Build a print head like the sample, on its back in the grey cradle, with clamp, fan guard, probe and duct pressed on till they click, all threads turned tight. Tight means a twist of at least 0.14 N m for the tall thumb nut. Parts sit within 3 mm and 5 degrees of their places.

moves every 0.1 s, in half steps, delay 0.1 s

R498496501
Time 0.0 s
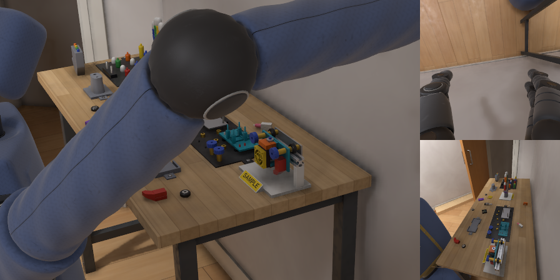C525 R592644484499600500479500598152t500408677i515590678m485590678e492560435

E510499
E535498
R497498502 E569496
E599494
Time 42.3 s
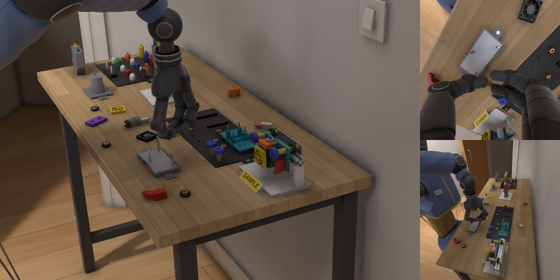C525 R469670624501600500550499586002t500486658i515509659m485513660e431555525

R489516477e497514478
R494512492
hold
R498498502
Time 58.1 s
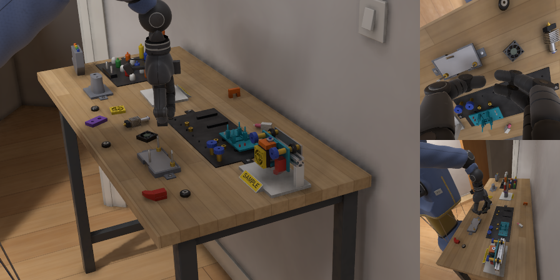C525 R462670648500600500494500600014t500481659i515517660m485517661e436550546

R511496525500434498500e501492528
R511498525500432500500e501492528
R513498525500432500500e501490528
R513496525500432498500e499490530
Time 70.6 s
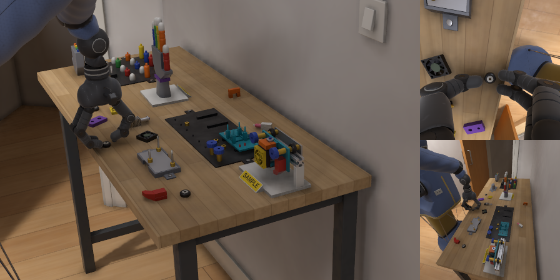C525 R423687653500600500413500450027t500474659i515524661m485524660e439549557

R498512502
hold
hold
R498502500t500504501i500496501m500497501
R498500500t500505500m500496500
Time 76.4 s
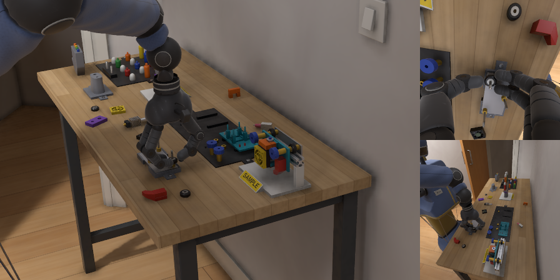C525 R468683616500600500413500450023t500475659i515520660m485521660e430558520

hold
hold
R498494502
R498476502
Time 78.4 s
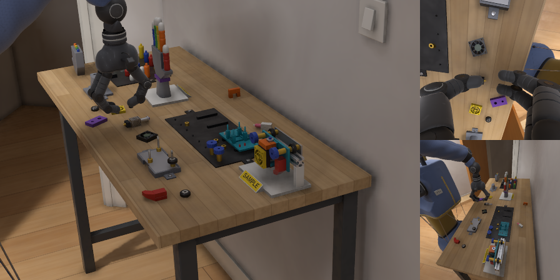C525 R432670674500600499413500450027t500475659i515524660m485524660e435542572

R442498593e500500590
R442498593e496502590
R442498593e494504590
R442506591e494510592
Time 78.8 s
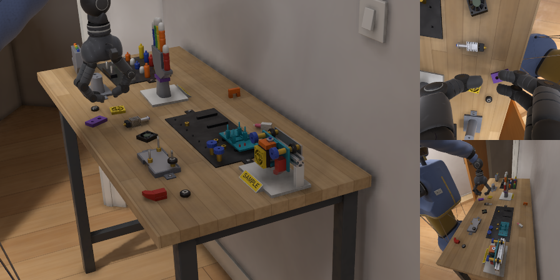C525 R420670694500600499413500450027t500475659i515524660m485524660e434541593

R444514586e494514590
R455532568e503522576
R470544547e509530558
R485544523e514530535
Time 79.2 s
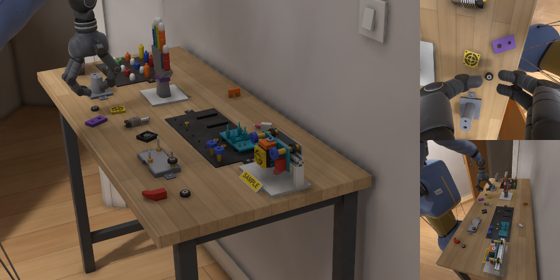C525 R408674712500600499413500450027t500475659i515524660m485524660e432544613

R494534508e515524517
R498518502
R498508502
hold
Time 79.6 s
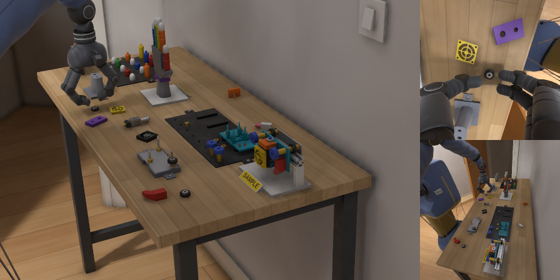C525 R406682715500600499413500450027t500475659i515524660m485524660e434548619

hold
R498498500
hold
R498502500
R500516500
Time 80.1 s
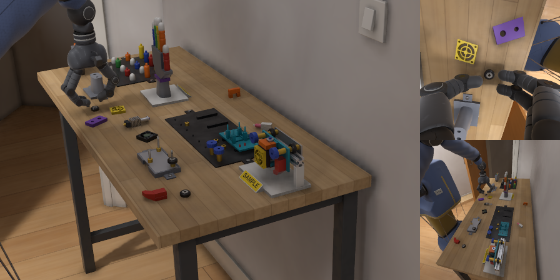C525 R406682715500600500413500450027t500475659i515524660m485524660e435548619

R502528498
R502528498
R500522500
R498512502
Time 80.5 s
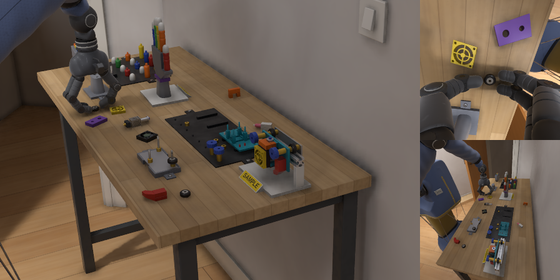C525 R407688715500600500413500450027t500475659i515524660m485524660e436551620

R498506500
hold
hold
R498502500t500506501i500496501m500496501
R498500500
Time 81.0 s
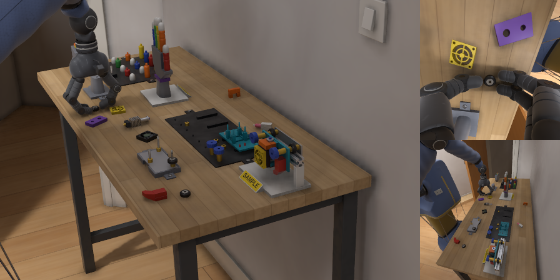C525 R407688715500600500413500450024t500476658i515523660m485523660e437552621

R498500502t500505500i500495500m500495500
Rt500503500i500495500m500495500
Rt500502500i500495500m500495500
Rt500497500i500495500m500501500
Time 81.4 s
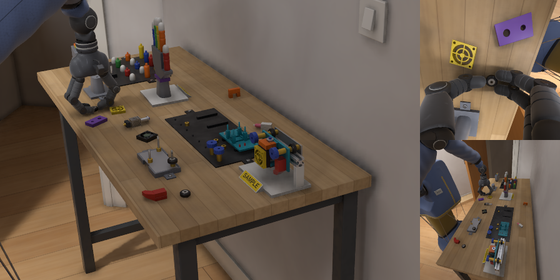C525 R407688715500600500413500450015t500481659i515518660m485518660e437552621

Rt500499500i500500499m500499500
R498500500t500501498i500500499m500499499
Rt500503499
Rm500498500
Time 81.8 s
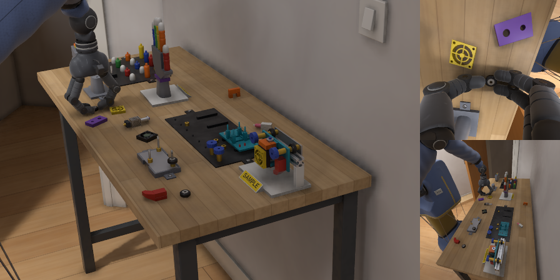C525 R407688715500600500413500450014t500480658i515517659m485518659e437552621

R498498502i500499500
hold
hold
R498498500i500498500
Rm500498499
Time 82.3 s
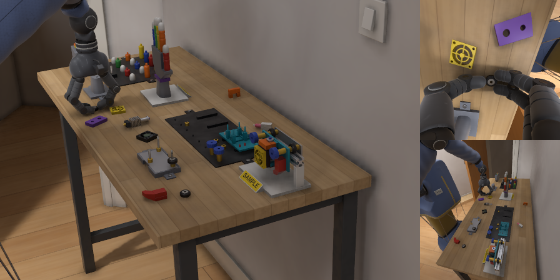C525 R407688715500600500413500450014t500481658i515517660m485518660e437552621

hold
hold
R498482502
R500464498e489480485
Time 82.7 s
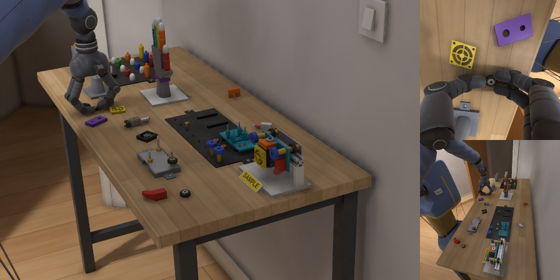C525 R407688715500600500413500450013t500481658i515516660m485517660e437551620

R503448488e485470469
R509440476e488468453
R524444453e495472432
R535456430e504478412
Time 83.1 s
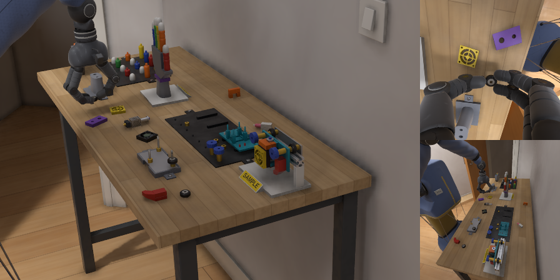C525 R408678712500600500413500450013t500481658i515516660m485517660e434546614

R542476414e510488404
R544492408e512498402
R546498410e510502404
R546498410e508504404
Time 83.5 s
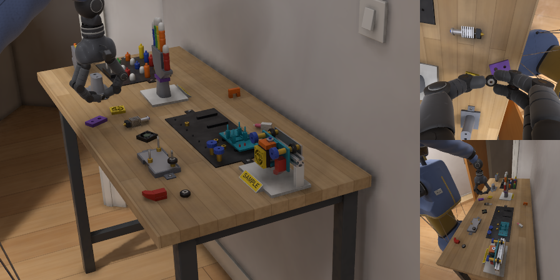C525 R417672694500600500413500450013t500481658i515516660m485517660e435543593

R546498408e504504404
R544498408e500506404
R544498410e496508406
R546498410e494510406
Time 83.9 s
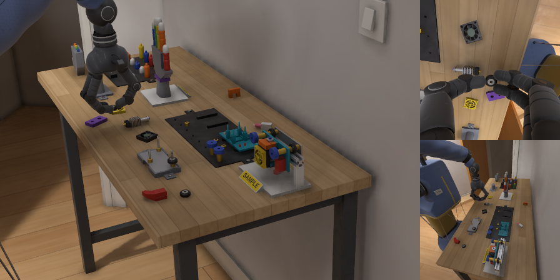C525 R428672674500600500413500450013t500481658i515516660m485517660e436544571

R546496410e490510407
R546496408e488512407
R546498408e484516409
R546498410e482516411
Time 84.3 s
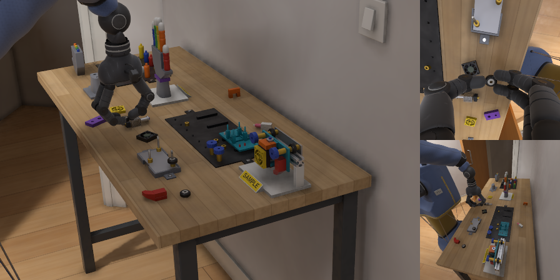C525 R439672653500600500413500450013t500481658i515516660m485517660e434546550

R544498412e480518415
R542496414e480518421
R538498424e481518433
R533500437e484516447
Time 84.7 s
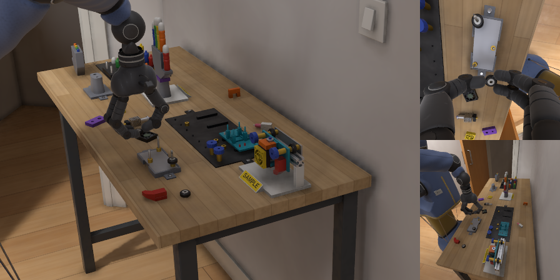C525 R450672631500600501413500450013t500481658i515516660m485517660e428551527

R522508459e493514468
R511512478
R502510492
R498504498
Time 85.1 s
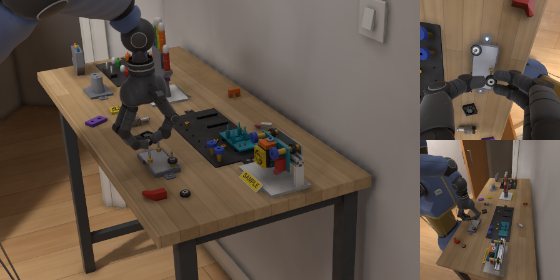C525 R454675623500600500413500450013t500481658i515516660m485517660e428553522

R498500502
R498498502
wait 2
R500498500
R500500500
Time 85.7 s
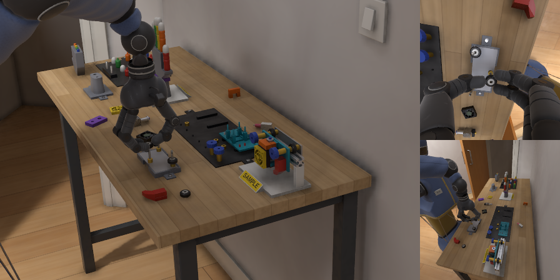C525 R454675623500600500413500450013t500481658i515516660m485517660e428553522

R498502500
R498504500
R498504500
R498506502
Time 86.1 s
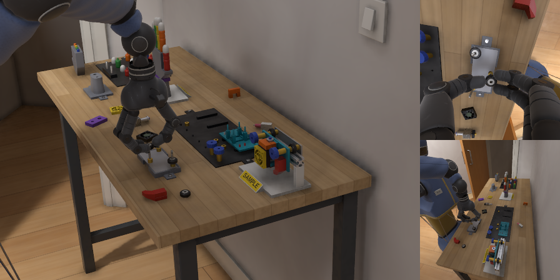C525 R455676622500600500413500450013t500481658i515516660m485517660e428554522

R498506502
R498508502
R498512502
R498516502
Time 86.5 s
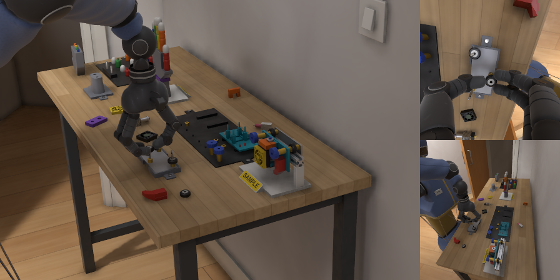C525 R455678622500600500413500450013t500481658i515516660m485517660e430555522

R498516500
R498516500
R498510502
Rt500502500i500498499m500497499
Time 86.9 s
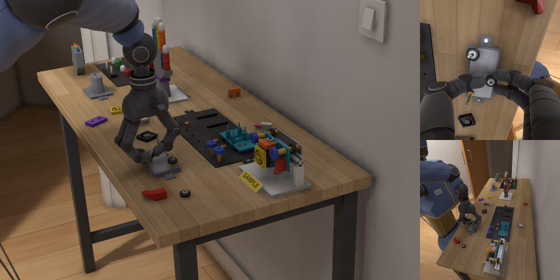C525 R455682622500600500413500450013t500481658i515516660m485517660e431557523

hold
hold
Rt500501499i500499499m500499499
Rt500500499i500501500m500500499
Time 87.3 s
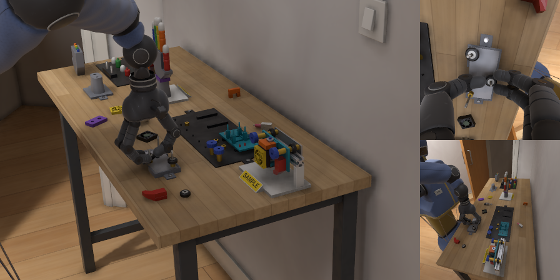C525 R455683622500600500413500450013t500481659i515516660m485517660e431557523

Rt500498500i500502500m500502500
Rt500497500i500503500m500503500
Rt500496500i500504500m500504500
Rt500496500i500507500m500505500
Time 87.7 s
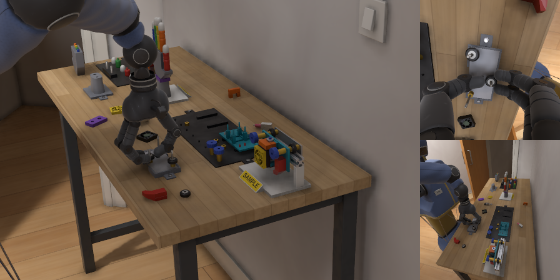C525 R455683622500600500413500450017t500479658i515517660m485519660e431557523

hold
hold
hold
hold
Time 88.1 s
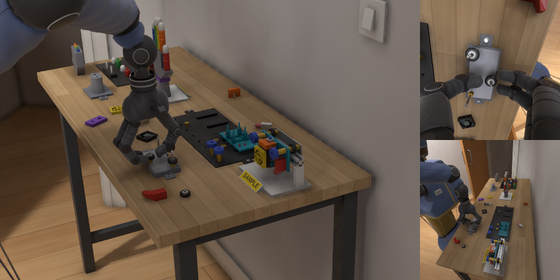C525 R455683622500600500413500450026t500475658i515524660m485524660e431557523

R498486500
R498466502e484486493
R500448498500508500500e474478489
R505436488500522500500e469480479
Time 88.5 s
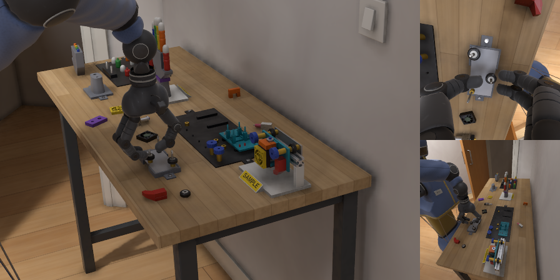C525 R455676622500600500412500452026t500475658i515524660m485524660e428554522

R513446473500540500500e473492467
R522468459500554500500e480508461
R528486449500564500500e486518457
R531494445500566500500e488524455
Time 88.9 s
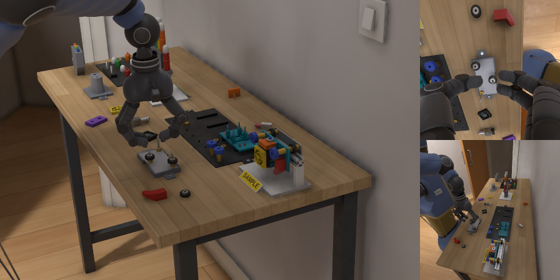C525 R459669615500600500402500482026t500475658i515524660m485524660e423553516

R529496443498566500500e488524457
R529498445498566500500e488526459
R529498445498568500500e488524461
R529500445498566500500e490524461
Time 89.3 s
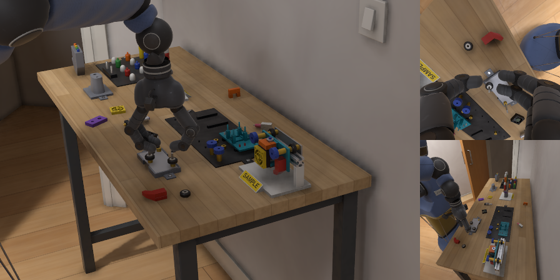C525 R466669603500600500405500533026t500475658i515524660m485524660e420558507

R529504445498566500500e492526464
R528512447500566498500e494532466
R524526453498556498500e497534468
R520542463498538500500e505534476
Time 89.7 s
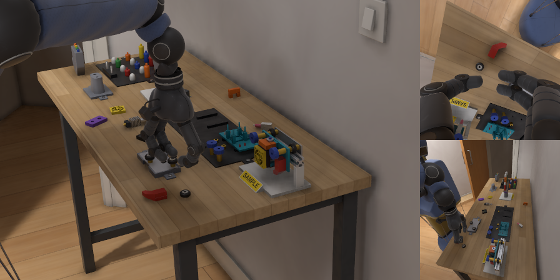C525 R473672589500600500436500577026t500475658i515524660m485524660e418565497

R513546477500520500500
R507538488
R498526496
R498510500498500498500
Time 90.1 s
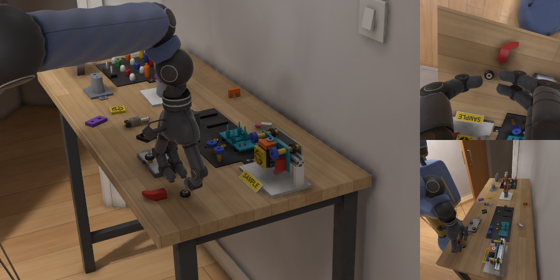C525 R475681585500600500443500582026t500475658i515524660m485524660e420571495

hold
R498498502
hold
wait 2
R500514504
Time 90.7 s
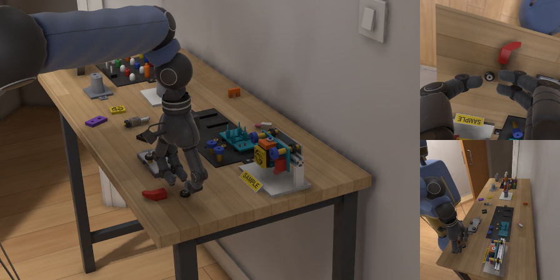C525 R475682585500600500443500582026t500475658i515524660m485524660e420571495

R502530504
R502530502
R500520502e506510498
R498510502
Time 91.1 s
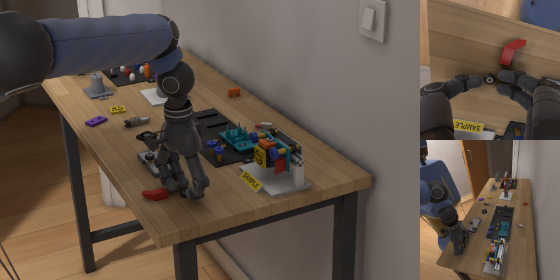C525 R476688586500600500443500582026t500475658i515524660m485524660e422573495

R498504502
Ri500500501
Rm500501501
hold
Rt500500501
Rt500504501i500497501m500497501
R498500502t500505501i500496501m500496501
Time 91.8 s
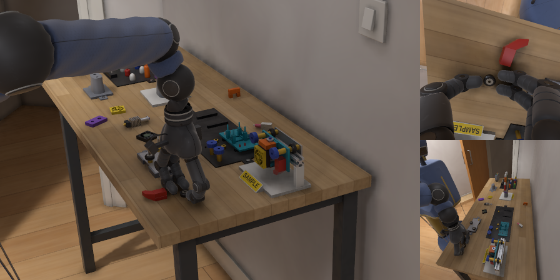C525 R476688586500600500443500582026t500475658i515524659m485523659e422573495

R498498502i500496501
R498498500t500503500i500496500m500495500
Rt500503500i500495500m500495500
Rt500503500i500495500m500495500
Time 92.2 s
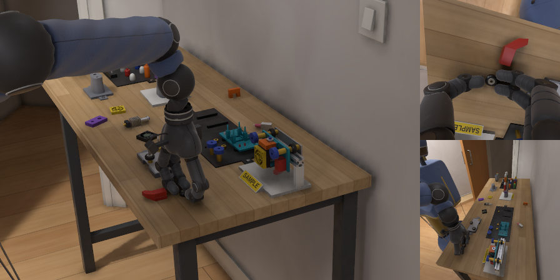C525 R476688586500600500443500582016t500480658i515519660m485518660e422573495

Rt500498500i500496500m500499500
Rt500500499i500500499
Rt500501498i500500499m500499499
R498496502t500502499
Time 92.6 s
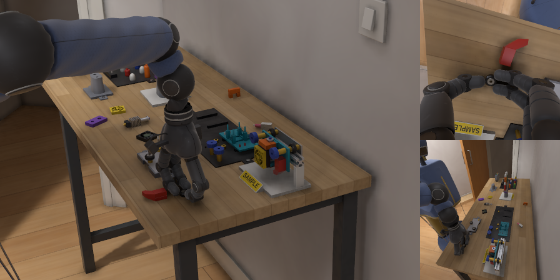C525 R476688586500600500443500582014t500479658i515516660m485516660e422573495

R498482502t500503500i500499500m500498500
R498464502
R496446508
R491434520t500502499i500498499e487470511
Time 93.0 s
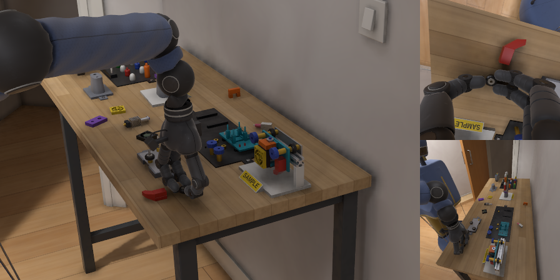C525 R476685586500600500443500582013t500481658i515517660m485516660e421572495

R484434543i500497499m500497499e497460528
R475442567e508460542
R470464585e522468553
R466486595e531476560
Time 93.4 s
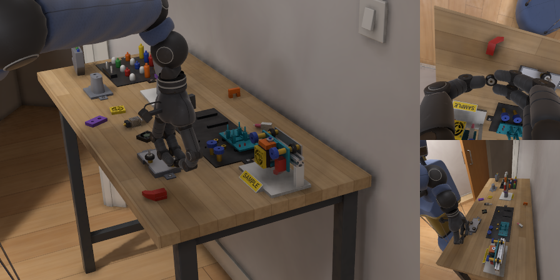C525 R473671595501600500443501582013t500481658i515517660m485516660e420563501

R465496599e535480564
R465496601e535484566
R466498597e533486566
R466498593e531488565
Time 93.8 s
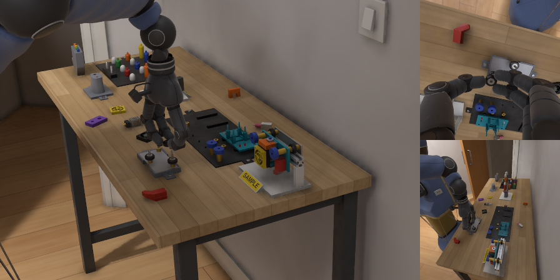C525 R466670615501600499443501582013t500481658i515517660m485516660e427557517

R470498583e527492557
R475502569e524498547
R482510545e519504531
R489514526
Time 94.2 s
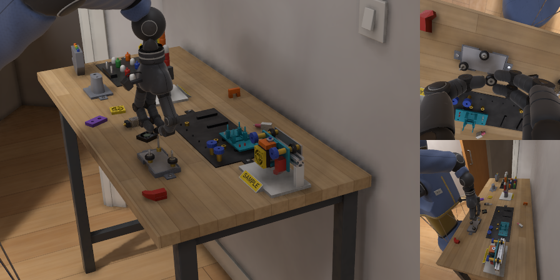C525 R459670633501600499443501582013t500481658i515517660m485516660e433554531

R495510512
R498504506
hold
hold
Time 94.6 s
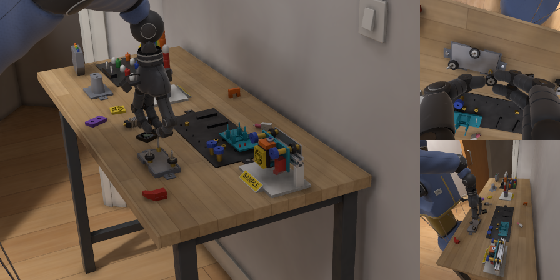C525 R458673637500600499443501582013t500481658i515517660m485516660e435555534

hold
R498500500
R500502498
R500502500
R498502500
